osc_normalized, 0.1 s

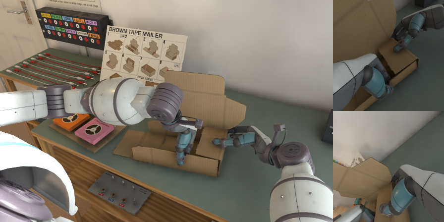R 722 -238 76, -26 95 -20, 93 19 -30, 45, tips 24 15 154, 22 107 155, 9 54 90. L 602 -161 46, -27 -4 -96, -95 -12 28, 0, tips 21 -39 152, 26 -57 151, 6 -57 150. Base. Camera 56 -500 710, 66 47 -59, 54 -84 -6

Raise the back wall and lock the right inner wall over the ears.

[-0.002, -0.001, -0.022, -0.027, -0.013, 0.034, 0.50, 0.000, 0.000, 0.000, 0.000, 0.000, 0.000, 0.000, 0.000, -0.007, 0.000, 0.000, 0.000, 0.000, 0.000, 0.000, 1.00, 0.000, 0.000, 0.000, 0.000, 0.000, 0.000, 0.000, 0.000, 0.000, 0.000, 0.000, 0.000]
